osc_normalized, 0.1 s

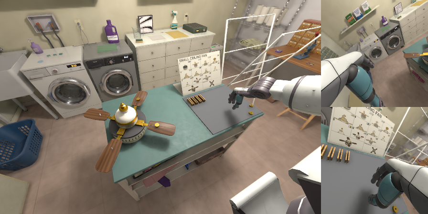R 472 -732 104, -1 0 -100, 84 -55 -1, 36, tips 21 30 153, 33 86 155, 9 86 155. L 454 477 558, 0 0 -100, -100 0 0, 119, tips 21 14 152, 30 -130 154, 6 -130 154. Base. Head -25 46. Camera 151 -34 684, 63 -29 -72, -42 -91 0

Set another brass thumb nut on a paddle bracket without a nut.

[-0.073, -0.129, -0.026, 0.001, 0.005, 0.078, 0.39, 0.000, 0.000, 0.000, 0.000, 0.000, 0.000, 0.000, 0.000, 0.000, 0.000, 0.000, 0.000, 0.000, 0.000, 0.000, -1.00, 0.000, 0.000, 0.000, 0.000, 0.000, 0.000, 0.000, 0.000, 0.000, 0.000, 0.000, 0.000, 0.000, 0.000]
